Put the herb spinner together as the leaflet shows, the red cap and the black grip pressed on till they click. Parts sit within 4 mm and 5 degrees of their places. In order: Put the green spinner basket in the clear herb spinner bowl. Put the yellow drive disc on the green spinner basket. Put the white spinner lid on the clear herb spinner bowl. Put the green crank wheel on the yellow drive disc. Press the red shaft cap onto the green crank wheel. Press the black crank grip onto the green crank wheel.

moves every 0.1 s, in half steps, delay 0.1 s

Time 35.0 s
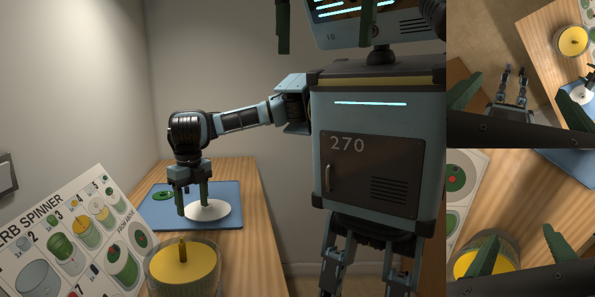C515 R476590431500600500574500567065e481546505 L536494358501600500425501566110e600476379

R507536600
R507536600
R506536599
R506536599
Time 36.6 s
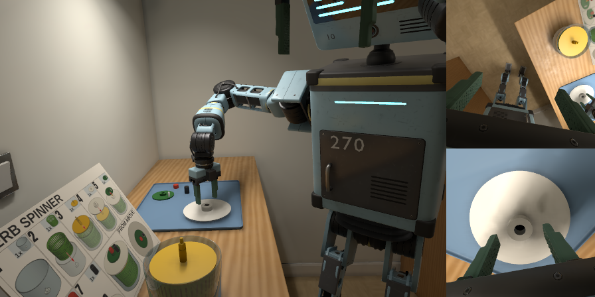C515 R479612489500600500574500567065e503521554 L536494358501600500425501566110e600476379

R500530497
R500534497
R500528500
R500520500
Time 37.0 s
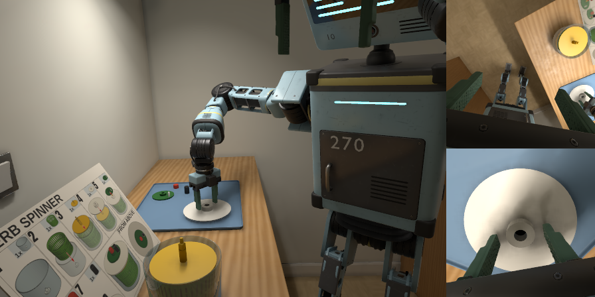C515 R479618489500600500574500567065e501524552 L536494358501600500425501566110e600476379

R500514500
R500508500
hold
hold
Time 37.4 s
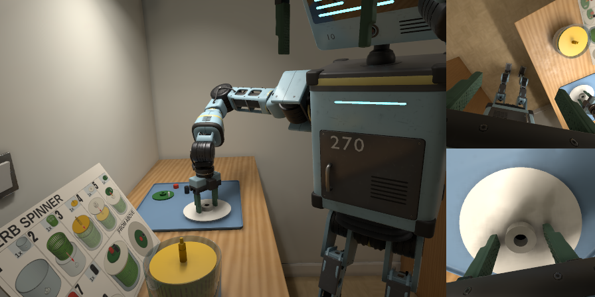C515 R479620488500600500574500567065e500525551 L536494358501600500425501566110e600476379

R500500500498500499460
R500500500498500499460
R499500502500500500460
R500500500500500500460
R500500500500500500490
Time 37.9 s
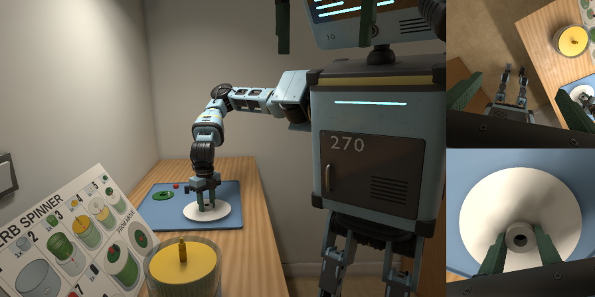C515 R479620488500600500574500567040e501524551 L536494358501600500425501566110e600476379

R500500500500500500490
R500500500500500500490
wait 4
R500484500
R500466500
R500448500
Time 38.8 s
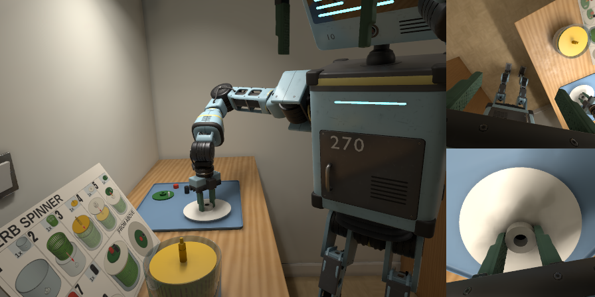C515 R479617489500600500574500567040e502523552 L536494358501600500425501566110e600476379

R500440500
R500448500
R500464500
R501480498
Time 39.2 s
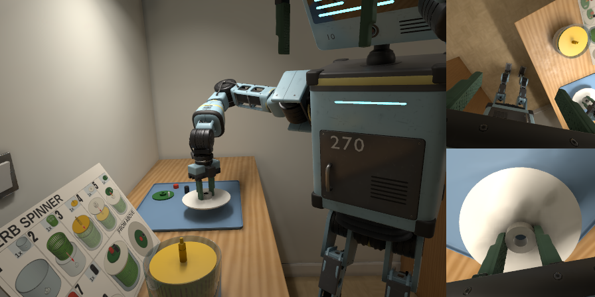C515 R479606489500600500574500567040e505519555 L536494358501600500425501566110e600476379

hold
hold
hold
R498492480
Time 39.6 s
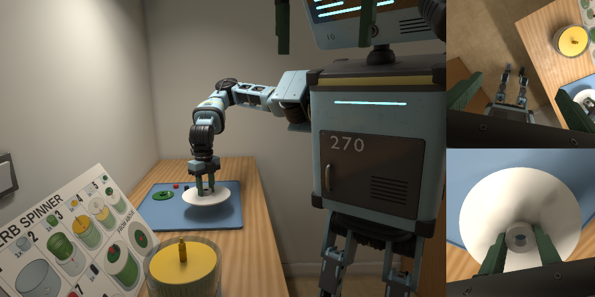C515 R479605488500600500574500567040e505519555 L536494358501600500425501566110e600476379

R497484459
R495476435
R495470417
R495466407
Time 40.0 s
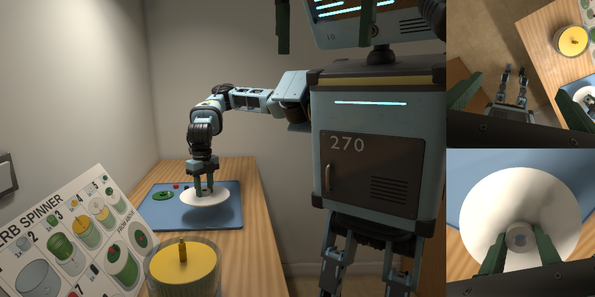C515 R478600475500600500574500567040e498527548 L536494358501600500425501566110e600476379

R495464407
R495464404
R495466404
R495466404e459540406
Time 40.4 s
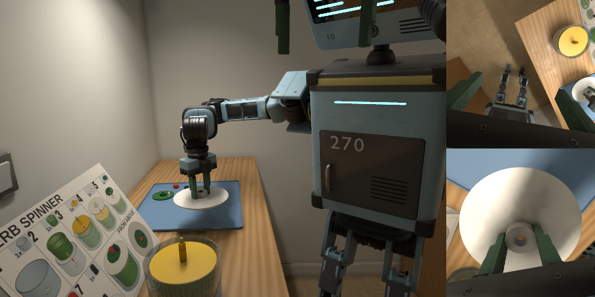C515 R477591452501600500574500567040e487539531 L536494358501600500425501566110e600476379

R495464404e465528403
R495464404
R495462404
R495466404500502500500
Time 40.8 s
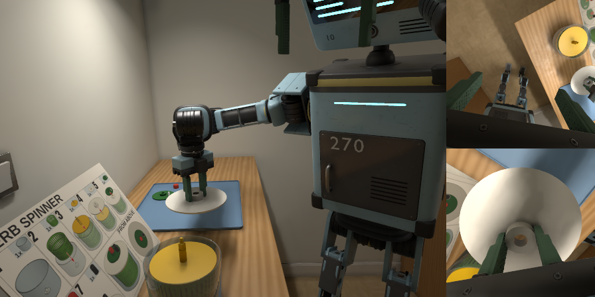C515 R476584433500600500574500567040e481545509 L536494358501600500425501566110e600476379

R495468404
R494472401e493480403
R494478401e499472405
R496484399e509480402
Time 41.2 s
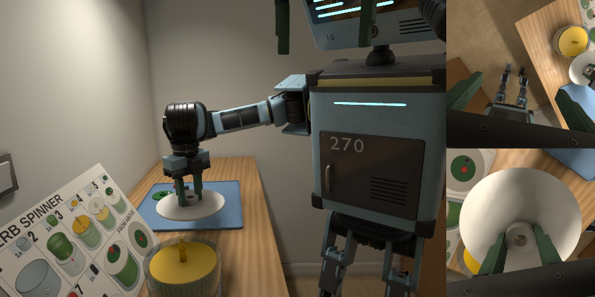C515 R474577409500600501574499567040e479542487 L536494358501600500425501566110e600476379

R496492399
R494500401
R494506408
R494506427
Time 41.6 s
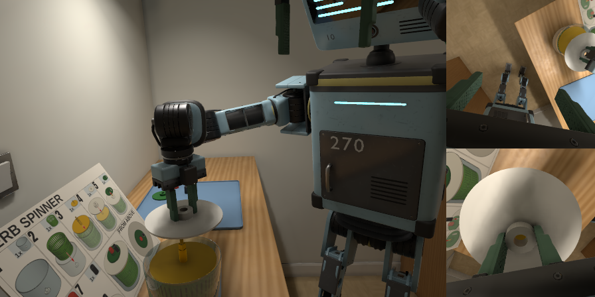C515 R474577390500600501574499567040e484540465 L536494358501600500425501566110e600476379

R497506452
R497504478
hold
R500500500
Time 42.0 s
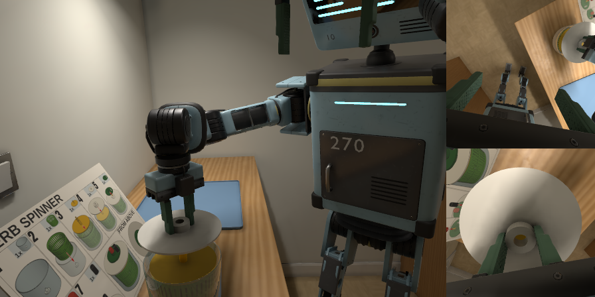C515 R473578384500600500574500567040e487539459 L536494358501600500425501566110e600476379

R500500500
R500502500
R500518500
R500534500
R499542502
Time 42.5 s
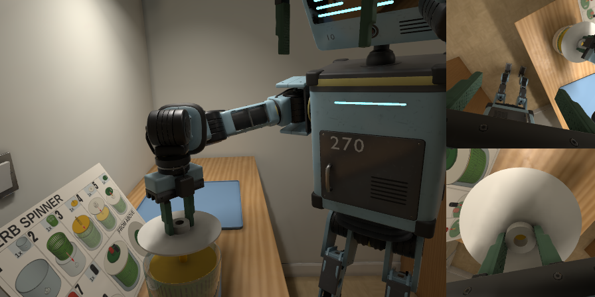C515 R473581384500600500574500567040e487541459 L536494358501600500425501566110e600476379

R499542502498500499500
R500536500
R500526500
R500522500
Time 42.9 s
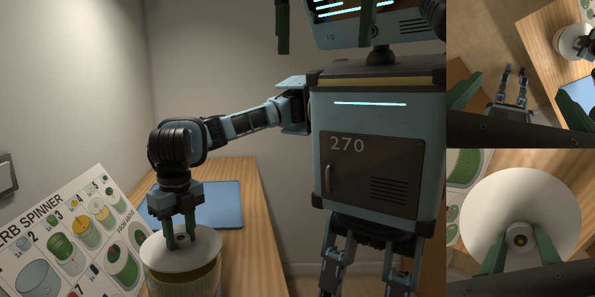C515 R473589384500600500574500567040e487545460 L536494358501600500425501566110e600476379

R500522500
R500522500
R500520500e500502500
R500512500
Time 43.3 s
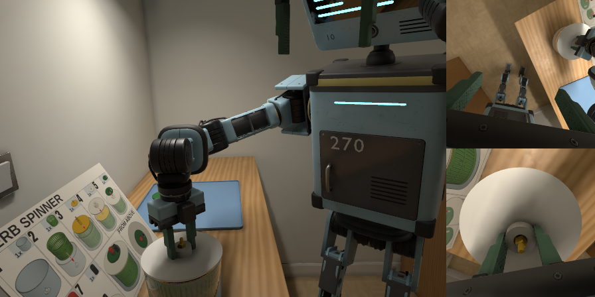C515 R473594384500600500574500567040e488547460 L536494358501600500425501566110e600476379

hold
hold
hold
R502504501501500498520
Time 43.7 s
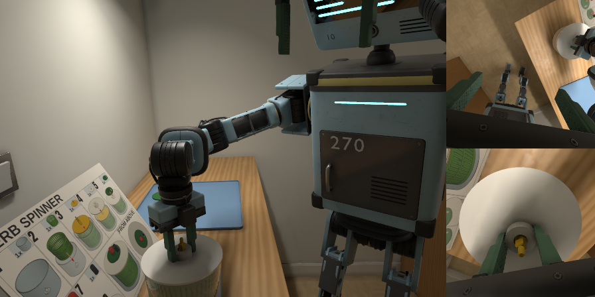C515 R473594384500600500574500567040e488546460 L536494358501600500425501566110e600476379

hold
hold
hold
R498502499
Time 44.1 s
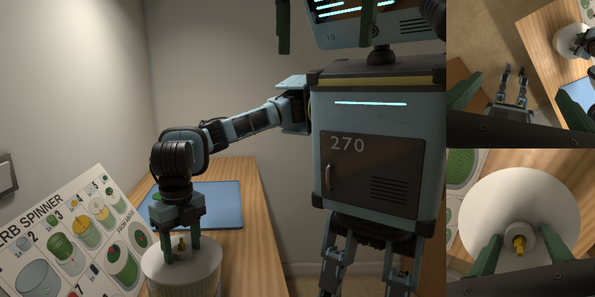C515 R473594384500600500574500567060e488546460 L536494358501600500425501566110e600476379

R498482499
R498456503500500500492
R495430516
R490424538
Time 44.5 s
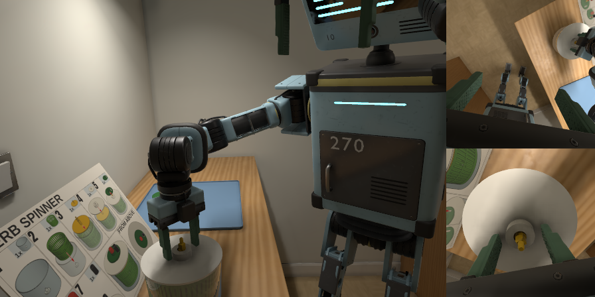C515 R472586385500600500574500567052e486543461 L536494358501600500425501566110e600476379

R481450569
R471488594
R468514605e473506601
R469520606
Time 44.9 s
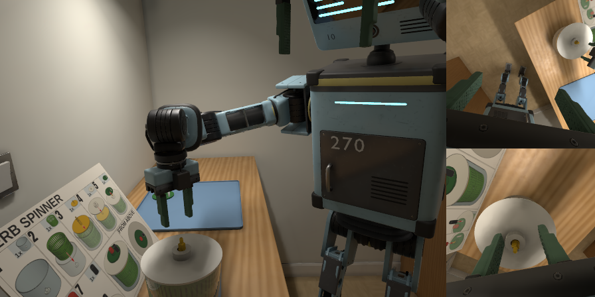C515 R468580401500600500574500567052e481542479 L536494358501600500425501566110e600476379

R471522604
R472526603
R470526602
R467526602
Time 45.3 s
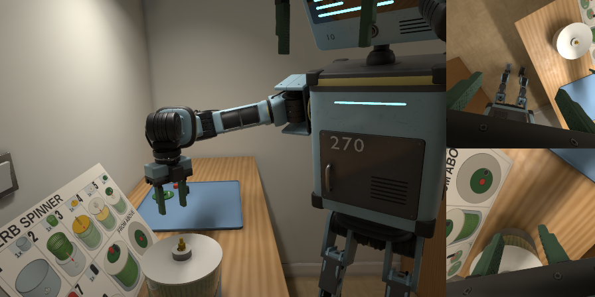C515 R462585423500600500574500567052e480543501 L536494358501600500425501566110e600476379

R468526605502500501500
R471526604
R470524602
R470526602
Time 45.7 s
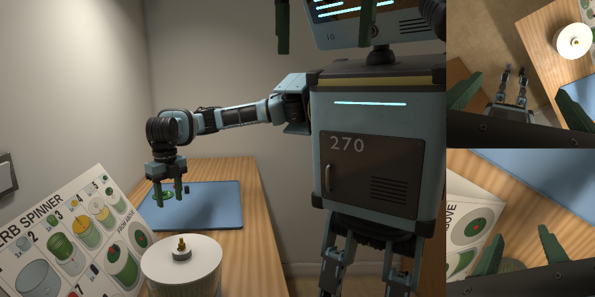C515 R455591446500600500574500567052e483541521 L536494358501600500425501566110e600476379

R469526603
R469526603
R469524603
R469526603
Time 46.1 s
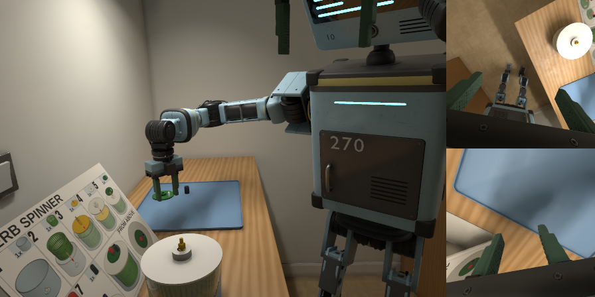C515 R448597472500600500574500567052e490536537 L536494358501600500425501566110e600476379

R469526603
R469526603
R467524602
R469526603
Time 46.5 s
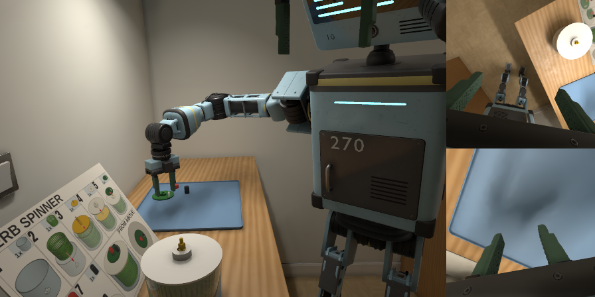C515 R442603492500600500574500567052e496529546 L536494358501600500425501566110e600476379

R469526603
R470524602
R470524599
R471524594
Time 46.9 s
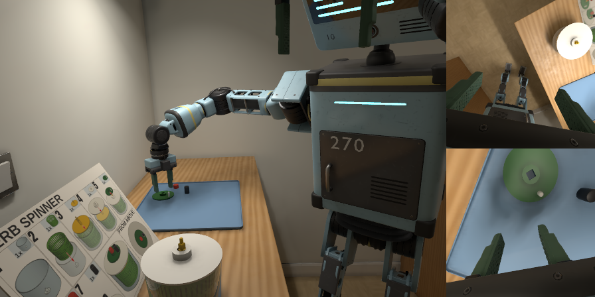C515 R435608514500600500574500567052e499526549 L536494358501600500425501566110e600476379

R476518575
R485512552
R492508527
hold
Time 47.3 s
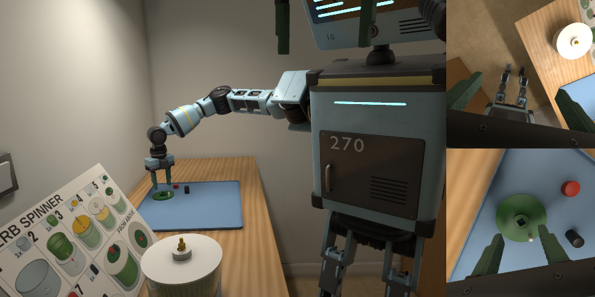C515 R431612529501600500574500567052e499526550 L536494358501600500425501566110e600476379

hold
hold
hold
R500516500500498500500
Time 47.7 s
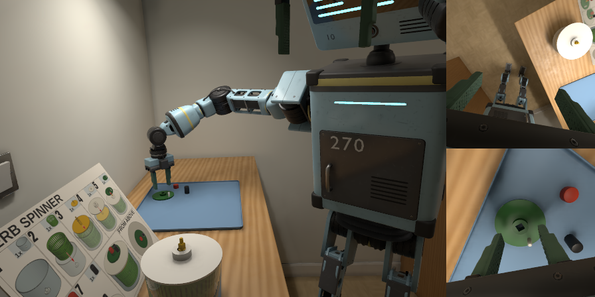C515 R431612529500600500574500567052e499526549 L536494358501600500425501566110e600476379

R498532499500496500500
R498540499500496500500
R500536500
R500524500
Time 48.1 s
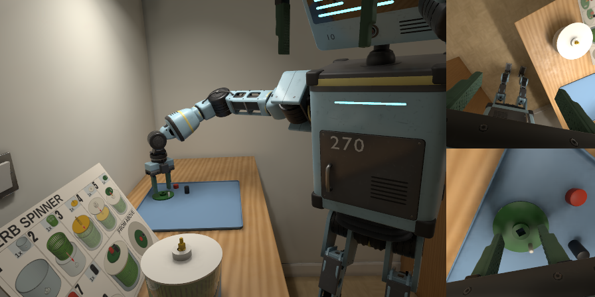C515 R430619529501600500573500568052e497529548 L536494358501600500425501566110e600476379

R500514500
R500508500
hold
R500502500500500500460
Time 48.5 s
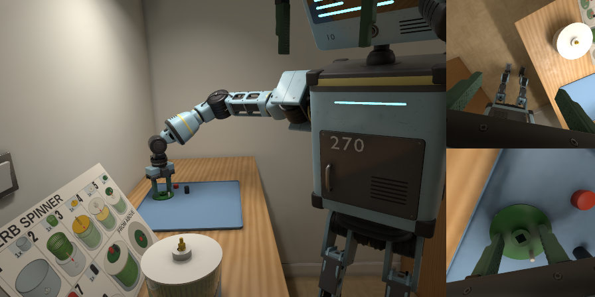C515 R430621529500600500573500568052e497530547 L536494358501600500425501566110e600476379

R500502500500500500460
R500502500500500500460
R501504498500500500466
hold
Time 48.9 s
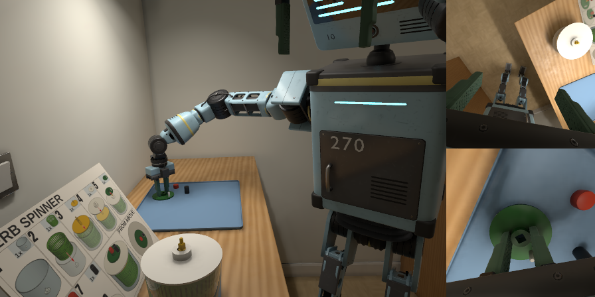C515 R431621529500600500573500568026e497530547 L536494358501600500425501566110e600476379

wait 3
R500488500
R500470500
R500448500
R501438498e515484517 Le500500500
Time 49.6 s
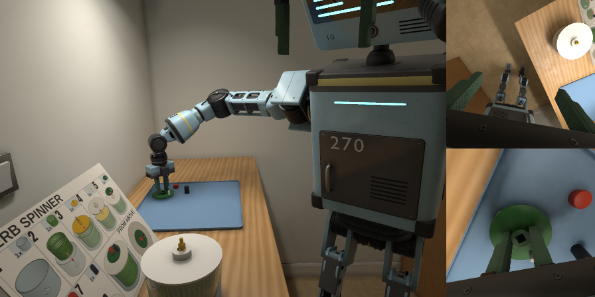C515 R430617529500600500573500568026e498527549 L536494358501600500425501566110e600476379

R500446500
R500462500
R499482502
R498494499
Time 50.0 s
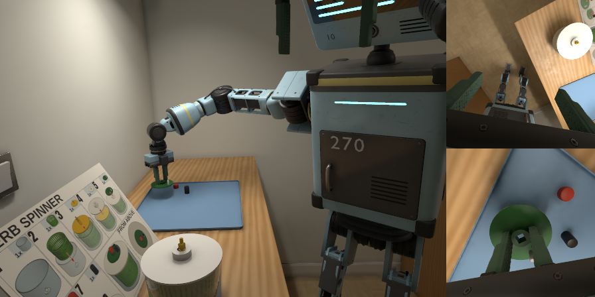C515 R431607529500600500573500568026e500525551 L536494358501600500425501566110e600476379

hold
hold
R506496479
R515490456
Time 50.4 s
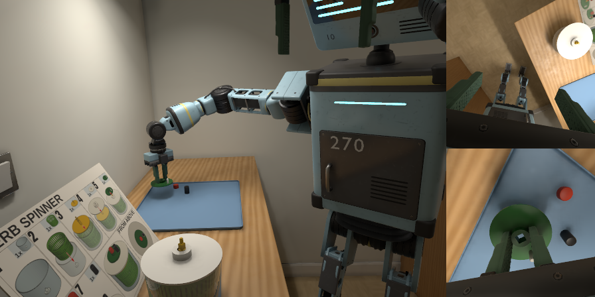C515 R431606527500600500573500568026e500525551 L536494358501600500425501566110e600476379

R522484428
R527478409
R531478400
R531478397
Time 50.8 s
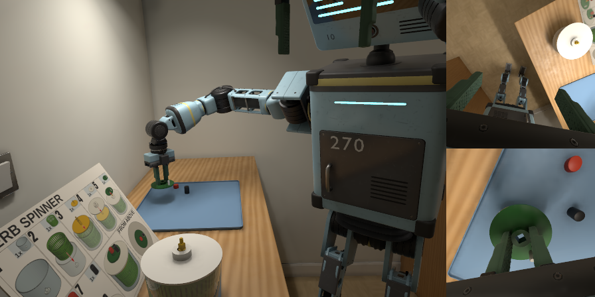C515 R436602512500600500573500568026e499526550 L536494358501600500425501566110e600476379

R530478398
R531476397
R531476397
R531478397
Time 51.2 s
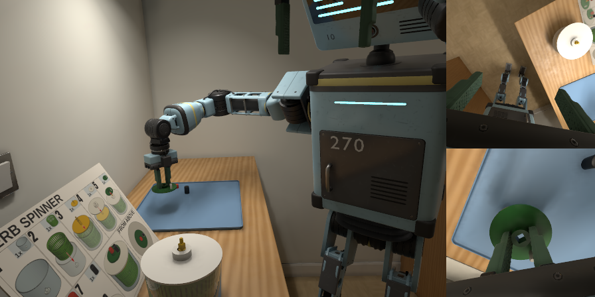C515 R442597489500600500573500568026e494531544 L536494358501600500425501566110e600476379

R531478400
R530478398498502499500
R531478397
R531478397e468522428
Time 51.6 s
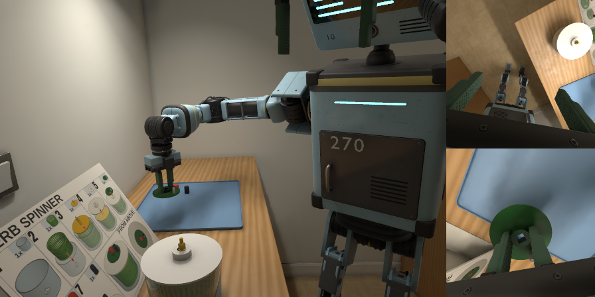C515 R450592464500600500574500568026e487538532 L536494358501600500425501566110e600476379

R531476397
R530476398
R530478398
R531478397
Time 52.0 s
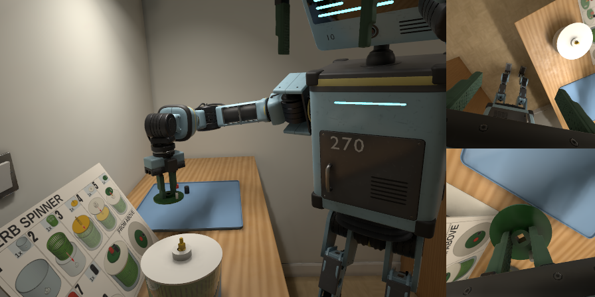C515 R456586441500600500574500568026e481542514 L536494358501600500425501566110e600476379

R531478397
R531478397
R530478398
R533478398e502490402
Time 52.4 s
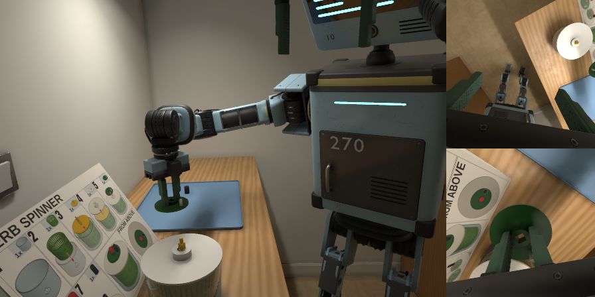C515 R462582421500600500574500568026e479544493 L536494358501600500425501566110e600476379

R531482397500502500500
R531486397
R531494397
R529500403
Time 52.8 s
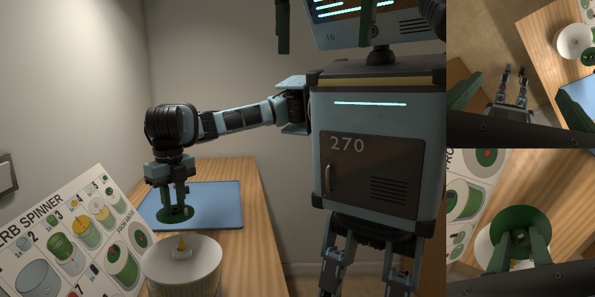C515 R469578399500600500574499567026e483541470 L536494358501600500425501566110e600476379

R523504423
R515504448
R507502475
hold
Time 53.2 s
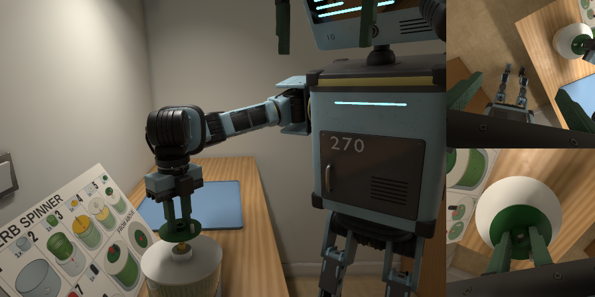C515 R473579384500600500574500567026e487540458 L536494358501600500425501566110e600476379

hold
hold
R500516500
R500530500500502500500
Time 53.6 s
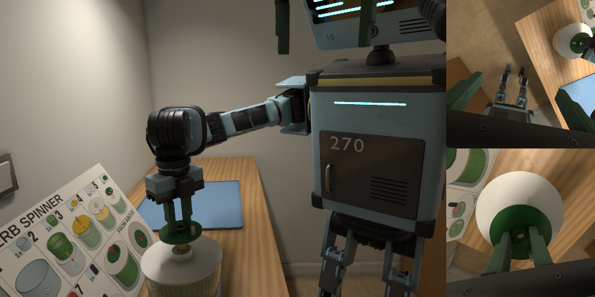C515 R473579384500600500574500567026e487541459 L536494358501600500425501566110e600476379

R500532500
R500524500
R500520500
R500518500
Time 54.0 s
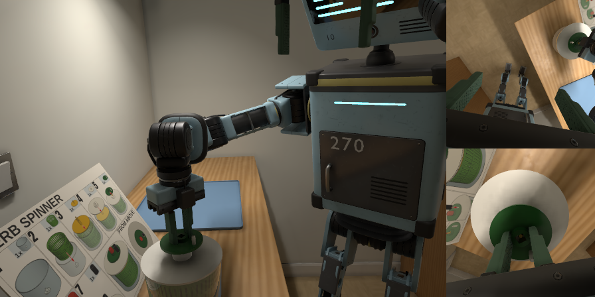C515 R473585384500600500575500566026e487544459 L536494358501600500425501566110e600476379

R500516500
R500516500
hold
hold
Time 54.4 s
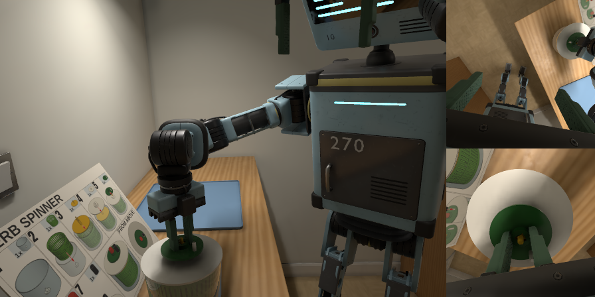C515 R473589384500600500575500566026e488545459 L536494358501600500425501566110e600476379

hold
R500504500500500500520
hold
hold
